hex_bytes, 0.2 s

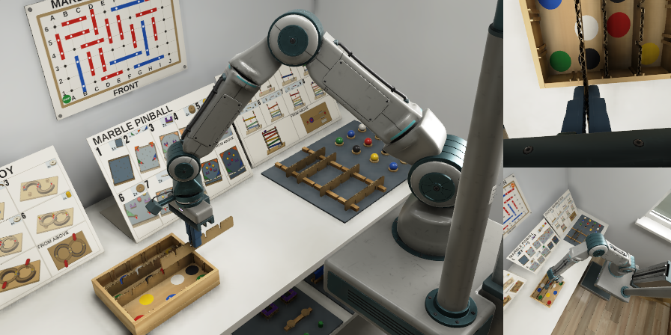R -181 875 982, 0 100 -1, -67 1 74, 3. Base. Camera 1741, -3 57 82, 100 6 0

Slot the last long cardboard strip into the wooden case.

A677A2813800800800FFF800800800
